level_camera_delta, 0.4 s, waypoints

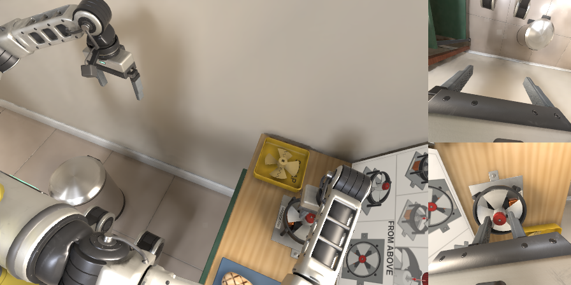R 269 663 200, 0 100 0, -94 0 33, 37. L -245 524 512, 0 100 0, -91 0 41, 110. Base. Camera 749, 2 84 54, 100 -2 0

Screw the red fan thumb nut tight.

R500499500500420500500 L500500501 B500500500
